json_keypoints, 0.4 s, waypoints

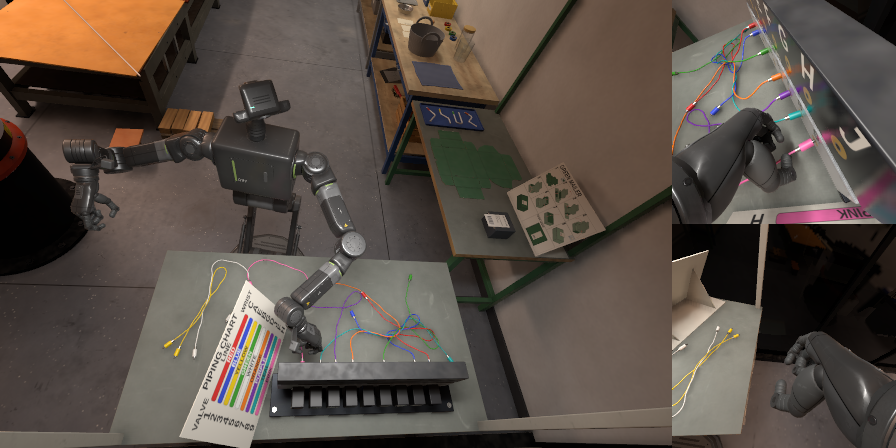R 372 -371 1163, 6 35 -93, 99 -17 0, 14, tips 18 26 106, 17 68 108, 6 44 74, -10 40 66, -22 40 59. L 606 309 921, 37 -16 -92, 15 -96 23, 10, tips 17 -29 106, 18 -65 107, 6 -43 74, -10 -40 66, -21 -39 59. Base. Camera 846 277 2057, -58 5 -81, -12 98 15
{"right": {"points": [364.5, -413.1, 1275.2, 354.8, -367.8, 1163.2, 388.8, -373.7, 1163.2], "thumb": [17.6, 26.2, 106.3], "index": [17.5, 67.8, 107.5], "middle": [6.3, 43.6, 74.1], "ring": [-9.9, 40.1, 66.0], "little": [-21.6, 39.6, 59.5]}, "left": {"points": [561.3, 327.9, 1030.4, 607.9, 294.6, 923.9, 603.4, 323.0, 917.1], "thumb": [17.4, -29.5, 106.4], "index": [17.8, -64.6, 107.5], "middle": [6.3, -43.4, 73.8], "ring": [-9.9, -40.4, 65.8], "little": [-21.3, -39.2, 59.4]}, "base": [0.0, 0.0, 0.000]}

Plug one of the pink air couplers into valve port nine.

{"right": {"points": [364.4, -413.1, 1275.3, 354.6, -367.9, 1163.2, 388.8, -373.7, 1163.2], "thumb": [17.2, 26.4, 106.8], "index": [17.2, 67.5, 107.7], "middle": [6.3, 43.9, 74.1], "ring": [-10.0, 40.0, 66.0], "little": [-21.3, 40.0, 58.7]}, "left": {"points": [577.4, 324.9, 999.1, 625.8, 290.7, 893.6, 620.2, 320.3, 886.0], "thumb": [17.6, -28.3, 107.0], "index": [18.0, -65.3, 108.0], "middle": [6.3, -43.5, 74.2], "ring": [-9.9, -40.2, 66.3], "little": [-21.0, -38.5, 59.0]}, "base": [-0.1, 0.0, 0.000]}
